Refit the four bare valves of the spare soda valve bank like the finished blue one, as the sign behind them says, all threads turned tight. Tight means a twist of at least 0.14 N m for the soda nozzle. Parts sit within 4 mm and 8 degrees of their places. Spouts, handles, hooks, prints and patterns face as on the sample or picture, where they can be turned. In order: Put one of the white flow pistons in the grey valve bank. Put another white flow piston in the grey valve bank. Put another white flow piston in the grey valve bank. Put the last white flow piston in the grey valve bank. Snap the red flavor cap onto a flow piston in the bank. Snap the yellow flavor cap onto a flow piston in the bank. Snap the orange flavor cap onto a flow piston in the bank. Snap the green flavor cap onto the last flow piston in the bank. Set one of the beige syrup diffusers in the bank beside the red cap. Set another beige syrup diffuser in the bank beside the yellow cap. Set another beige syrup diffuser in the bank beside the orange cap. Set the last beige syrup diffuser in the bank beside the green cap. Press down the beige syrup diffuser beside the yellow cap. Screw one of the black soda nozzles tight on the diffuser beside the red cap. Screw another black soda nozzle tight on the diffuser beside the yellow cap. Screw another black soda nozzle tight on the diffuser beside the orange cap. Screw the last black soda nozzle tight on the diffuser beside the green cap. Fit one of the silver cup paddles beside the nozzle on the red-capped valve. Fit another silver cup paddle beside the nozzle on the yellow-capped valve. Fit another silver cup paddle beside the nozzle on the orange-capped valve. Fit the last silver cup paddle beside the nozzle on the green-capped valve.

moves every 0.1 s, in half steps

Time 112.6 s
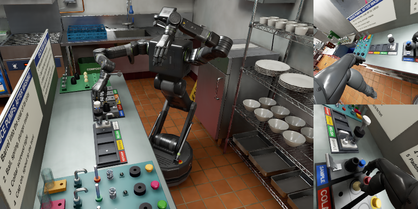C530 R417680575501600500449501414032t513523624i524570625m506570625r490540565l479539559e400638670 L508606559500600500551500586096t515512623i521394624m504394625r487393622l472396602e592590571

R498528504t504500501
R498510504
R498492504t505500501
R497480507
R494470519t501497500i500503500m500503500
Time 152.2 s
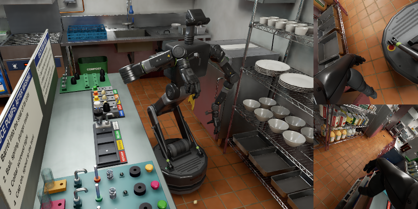C530 R551640525500600500554500416052t515513624i523580626m507581626r490540566l479539560e467625553 L633816695477590536451457576096t515512623i521394624m504394625r487393622l472396602e659689703

B504506527
B503504519
B501502510
hold
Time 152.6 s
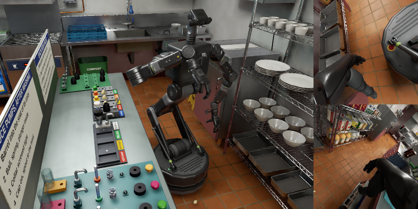C530 R561640525500600500559500419052t515513624i523580626m507581626r490540566l479539560e476625547 L633816699475590534447457573096t515512623i521394624m504394625r487393622l472396602e658689709

B500500501
B500500502
B501501505
B501501506
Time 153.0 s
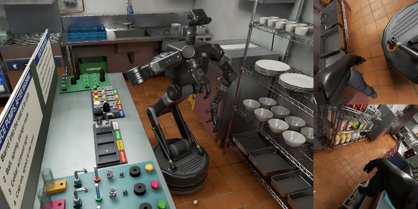C530 R562640525500600500559500420052t515513624i523580626m507581626r490540566l479539560e476625547 L632815700475591534446458573096t515512623i521394624m504394625r487393622l472396602e658689710

B501502508
B501502509
B502502510
B502502511
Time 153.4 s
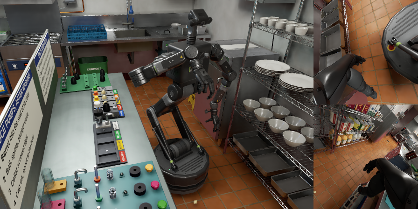C530 R566639525500600500561500421052t515513624i523580626m507581626r490540566l479539560e480625545 L632816701474591533444457571096t515512623i521394624m504394625r487393622l472396602e657689712

B502503513
B501503514
B502503515
B502503516
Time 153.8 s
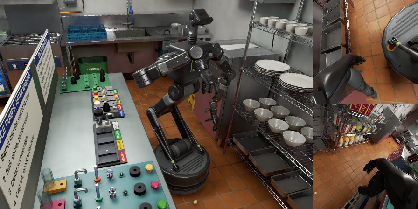C530 R573640526500600500565500424052t515513624i523580626m507581626r490540566l479539560e486625542 L632816704472591532441457569096t515512623i521394624m504394625r487393622l472396602e656689716

B502504517
B502504517
B502504517
B502503518
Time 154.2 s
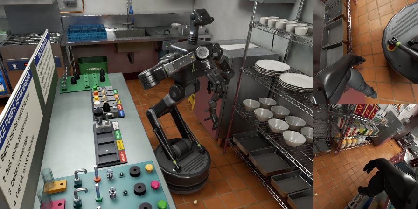C530 R580640526500600500568500427052t515513624i523580626m507581626r490540566l479539560e494625538 L631816708471591531438457566096t515512623i521394624m504394625r487393622l472396602e655689721

B502503518
B503504518
B503504518
B502504517
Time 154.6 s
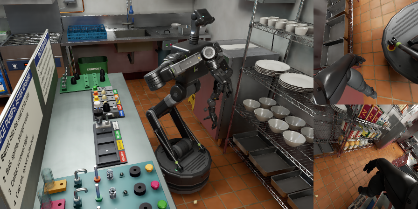C530 R590640528500600500572500431052t515513624i523580626m507581626r490540566l479539560e502625535 L630815712469591529434457562096t515512623i521394624m504394625r487393622l472396602e653689726

B502503517
B502503517
B502503517
B502504515
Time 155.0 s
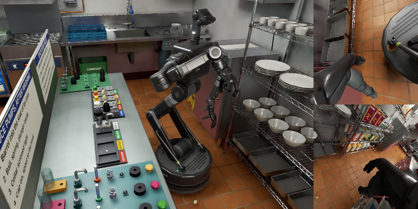C530 R598640530500600500576500435052t515513624i523580626m507581626r490540566l479539560e510625532 L628815716468591528431457559096t515512623i521394624m504394625r487393622l472396602e651689731

B502503514
B502503514
B502503513
B502503511
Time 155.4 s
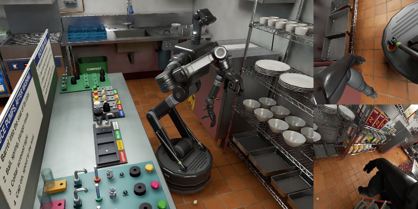C530 R605640532500600500578500438052t515513624i523580626m507581626r490540566l479539560e516625530 L627816718467591526429457556096t515512623i521394624m504394625r487393622l472396602e649689735

B501502510
B501501509
B501501508
B501501506
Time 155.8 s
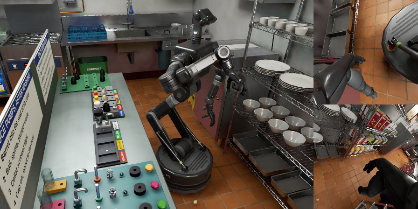C530 R609640533500600500580500440052t515513624i523580626m507581626r490540566l479539560e520625529 L626816720466591526428457554096t515512623i521394624m504394625r487393622l472396602e648689737

B500501504
B500501502
hold
hold
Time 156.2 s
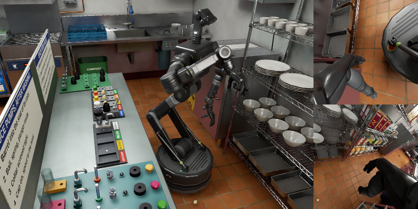C530 R610640533500600500580500441052t515513624i523580626m507581626r490540566l479539560e522625529 L626816721466591525427457554096t515512623i521394624m504394625r487393622l472396602e648689738

hold
hold
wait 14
R503522497501502503500 L486502507504500506500
R505548494502504505500 L470506517507500510500
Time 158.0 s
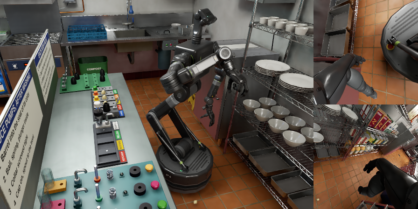C530 R610643533499600500580501440052t515513624i523580626m507581626r490540566l479539560e522626529 L624816722463589527428455553096t515512623i521394624m504394625r487393622l472396602e648689738

R504572491504506506500 L452510529508500510500
R502588490504506506500 L437512537510500511500
R500602491504506506500 L423512544509500513500e470520497
R498610495504506506500 L413512551509500513500e462520500
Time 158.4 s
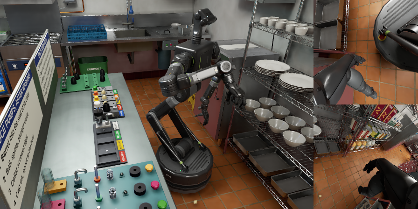C530 R610662531495600503577506437052t515513624i523580626m507581626r490540566l479539560e519631530 L610818730456584532432445550096t515512623i521394624m504394625r487393622l472396602e643692737

R496614498505504504500 L410510553508500512500e456520504
R496616500505504504500 L408506557509500513500e453518507
R493614501504506506500 L410502558510500511500e453514507
R492614503502506505500 L410500558510500511500e450514508
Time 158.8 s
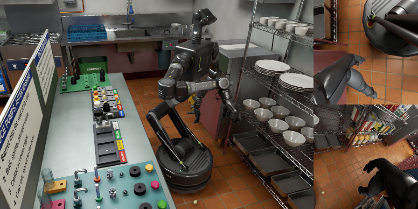C530 R609686532491599507574511434052t515513624i523580626m507581626r490540566l479539560e517636531 L590820743449577538437437545096t515512623i521394624m504394625r487393622l472396602e633696739

R490614507502506505500 L416496554508500512500e454512505
R487614509504506506500 L423494548508500512500
R484612510504504506500 L442494540509500513500
R483612514504504506500 L459496527508500512500
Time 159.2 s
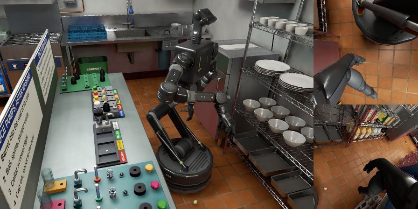C530 R605710534487599510571516432052t515513624i523580626m507581626r490540566l479539560e517642531 L575819752442570542443429541096t515512623i521394624m504394625r487393622l472396602e624698740

R482612516502506505500 L480496515506502507500
R481610518502506505500e514534504
R478608519504506506500e515534505
R477610521504506506500e516540507
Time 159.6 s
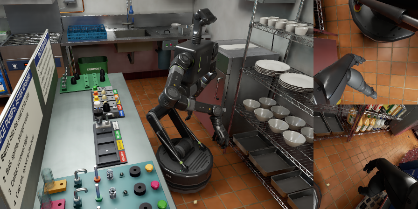C530 R601731538484598513568520430052t515513624i523580626m507581626r490540566l479539560e520650532 L573818754441568544445427541096t515512623i521394624m504394625r487393622l472396602e624698739

R477608522502504505500e516544509
R476608524502504505500
R472606527504506506500
R471606529504506506500
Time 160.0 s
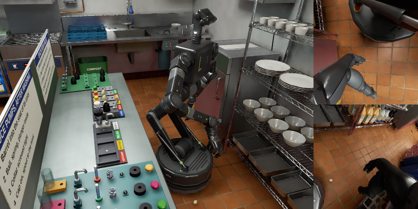C530 R595756544480596516564526428052t515513624i523580626m507581626r490540566l479539560e524660535 L573818754441568544445427541096t515512623i521394624m504394625r487393622l472396602e624698739

R471604529502506505500
R471606531502506505500
R470602532502504505500e519552526
R468602536504504506500e522552530
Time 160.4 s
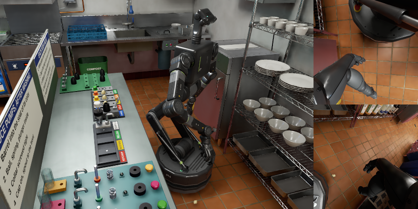C530 R588779551476595519560530426052t515513624i523580626m507581626r490540566l479539560e528672540 L574818754441568544445427541096t515512623i521394624m504394625r487393622l472396602e624698739

R468602536504506506500e519556535
R466600537502506505500e518558541
R464600541502506505500
R466596542502504505500
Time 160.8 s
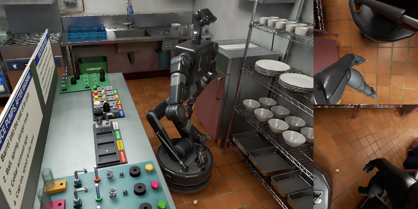C530 R582798558473594522556534425052t515513624i523580626m507581626r490540566l479539560e532684549 L574818754441568544445427541096t515512623i521394624m504394625r487393622l472396602e624698739

R466592542504504506500
R466586542504506506500
R473570536502506505500
R480552528503506503500
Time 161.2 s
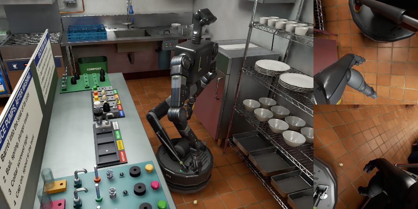C530 R574817568470592526552539424052t515513624i523580626m507581626r490540566l479539560e536695561 L574818754441568543445427541096t515512623i521394624m504394625r487393622l472396602e624698739

R490528513
hold
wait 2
R500500500
B500500501
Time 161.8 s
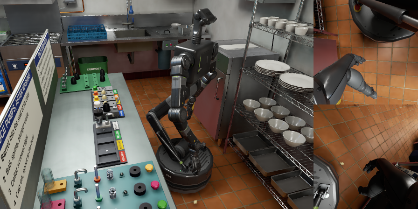C530 R573819569470591527551539423052t515513624i523580626m507581626r490540566l479539560e537697564 L574818754441568544445427541096t515512623i521394624m504394625r487393622l472396602e624698739

B500500511
B500500529
B500500545
B500500552
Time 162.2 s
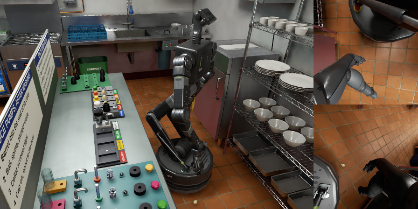C530 R579819570468592525556539427052t515513624i523580626m507581626r490540566l479539560e544697562 L566818754438568539442427537096t515512623i521394624m504394625r487393622l472396602e617698743

B500500546
B500500530
hold
hold
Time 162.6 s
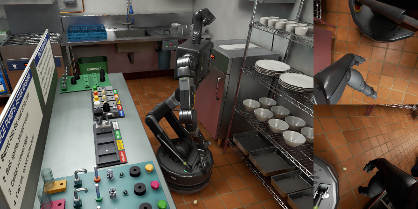C530 R588819571466591522563539433052t515513624i523580626m507581626r490540566l479539560e553697560 L557818753435568533439427531096t515512623i521394624m504394625r487393622l472396602e609698747

hold
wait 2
Ri500501500m500499500
Rt500495501i499506501m499491496
Rt500487501i496515501m498474483
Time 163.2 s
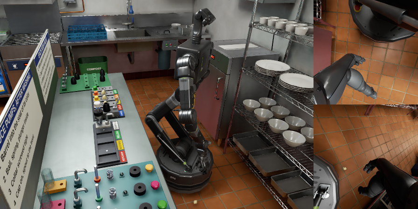C530 R587819571466591522563539433053t515512625i523582626m506578625r490540566l479539560e553697560 L557818753435568533439427531096t515512623i521394624m504394625r487393622l472396602e609698747

Rt500480500i494521499m499466464
Rt501481498i494518497m501476458
Ri496509497m501490470
Rm501499487
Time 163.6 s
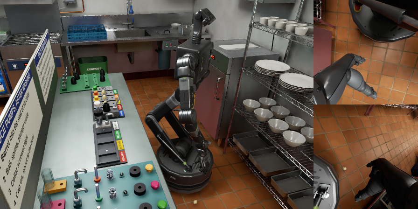C530 R587819571466591522563539433069t515490624i516605624m506544579r490540566l479539560e553697560 L557818753435568533439427531096t515512623i521394624m504394625r487393622l472396602e609698747

Rt500498499m500500495
hold
hold
hold
hold
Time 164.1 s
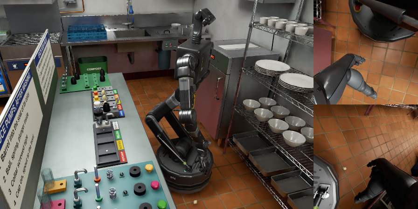C530 R587819571466591522563539433071t516488623i516606624m506544575r490540566l479539560e553697560 L557818753435568533439427531096t515512623i521394624m504394625r487393622l472396602e609698747

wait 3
R500502500 L501500498
R500506500e489510504 L500504500e490502508
R500514500e481522507 L498512499e484508517
R499524502e480532506 L499520502e481516518
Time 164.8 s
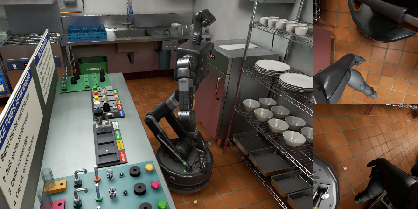C530 R587821571466591522562540433071t516488623i516606624m506544575r490540566l479539560e551700561 L557820753435568533439427531096t515512623i521394624m504394625r487393622l472396602e607699748

R500532500e481540507 L500530500e482524516
R499540502e481548507 L499536502e481532513
R500548500502500501500e485554509 L500544500e479538508
R499554502e490556513 L500550500e476542500
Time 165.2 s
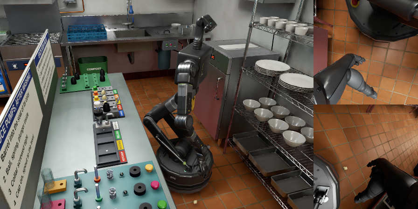C530 R587831571466591523562540433071t516488623i516606624m506544575r490540566l479539560e548709563 L557829753435568533439427531096t515512623i521394624m504394625r487393622l472396602e604705750

R500552500e491554511 L498548499e478542499
R499548502e490552507 L498544499e483542499
R500542500e490548502 L500540500502500501500e488540501
R499542502e490546502 L500540500e489538499
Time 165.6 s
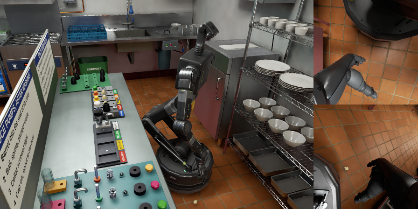C530 R587840572466591523562540433071t516488623i516606624m506544575r490540566l479539560e547720564 L556838753435568534440426531096t515512623i521394624m504394625r487393622l472396602e600714750

R498540499499500502500e491546500 L500536500e492536503
R499542502e491548500 L498538499e491538500
R500540500e490546498 L500538500e493538501
R500544500e492548499 L499542497499500502500e490540498
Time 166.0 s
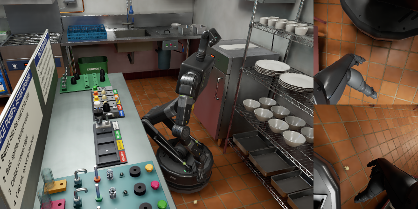C530 R586850572465591522562540433071t516488623i516606624m506544575r490540566l479539560e545730564 L556848754434567534440426530096t515512623i521394624m504394625r487393622l472396602e599723750

R500546500e493548501 L501542498e489542495
R497544501e493548501 L500542500e489540495
R499540502e490546498 L499538502e492538499
R500542500e492548499 L498540499e493540497
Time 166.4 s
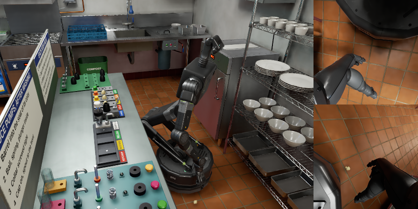C530 R586859572465591522562540433071t516488623i516606624m506544575r490540566l479539560e544740564 L556857754434567534440426531096t515512623i521394624m504394625r487393622l472396602e597731749

R500544500502500501500e492548499 L501540498e493540497
R500540500e490546498 L501538498e492538499
R498542499e492546499 L500538500e491538496
R498542499e492546499 L500538500e492538494
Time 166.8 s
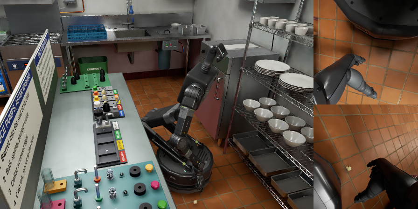C530 R586867572464591523562541433071t516488623i516606624m506544575r490540566l479539560e542750564 L556864753434567534440426531096t515512623i521394624m504394625r487393622l472396602e596739748

R500542500e493548501 L500540500e491540491
R502538501e492546499 L501538498e492538494
R502538501e492546499 L501538498e492538494
R500544500e493548501 L501540498e489540491
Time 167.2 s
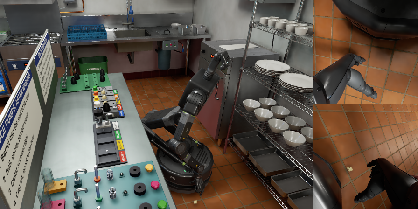C530 R586877572464591523562541433071t516488623i516606624m506544575r490540566l479539560e540760564 L556874753434567534440426531096t515512623i521394624m504394625r487393622l472396602e594748747

R500542500e492548503 L500540500e489540491
R502540501e490548502 L502540501e490540489
R503538499e490548502 L501540498e491538491
R503542499e489550504 L503542497e490542489
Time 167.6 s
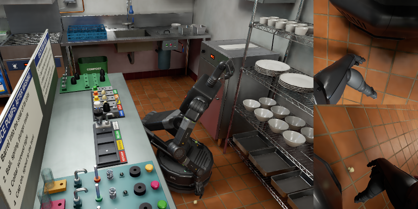C530 R586886572465591523562541433071t516488623i516606624m506544575r490540566l479539560e539770564 L556883754434567534440426531096t515512623i521394624m504394625r487393622l472396602e592756745

R503542499e489550506 L504542500e489542486
R503538499498500499500e488548508 L503540497e490540489
R505530498e485544504 L505534498499500497500e494532495
R505522498499500497500e484536506 L506526496e494524499
